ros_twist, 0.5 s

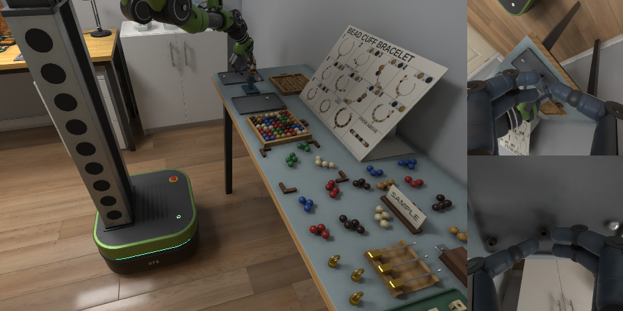R 543 176 819, -5 9 -99, -98 -17 4, 13, tips 0 -16 129, 12 14 131, -12 15 131. L 474 343 961, 0 -50 -87, 71 61 -35, 13, tips 0 15 130, 12 -15 131, -12 -14 131. Base. Camera 190 -990 1308, 20 75 -63, 97 -26 0

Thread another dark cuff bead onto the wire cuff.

right_twist: {linear: {x: 0.000, y: 0.001, z: -0.018}, angular: {x: 0.00, y: 0.00, z: 0.00}}
right_gripper: {position: 0.013}
right_thumb: {thumb_x: 0.000, thumb_y: 0.000, thumb_z: 0.000}
right_index: {index_x: 0.000, index_y: 0.000, index_z: 0.000}
right_middle: {middle_x: 0.000, middle_y: 0.000, middle_z: 0.000}
left_twist: {linear: {x: 0.000, y: 0.000, z: 0.000}, angular: {x: 0.00, y: 0.00, z: 0.00}}
left_gripper: {position: 0.012}
left_thumb: {thumb_x: 0.000, thumb_y: 0.000, thumb_z: 0.000}
left_index: {index_x: 0.000, index_y: 0.000, index_z: 0.000}
left_middle: {middle_x: 0.000, middle_y: 0.000, middle_z: 0.000}
cmd_vel: {linear: {x: 0.000, y: 0.000}, angular: {z: 0.000}}
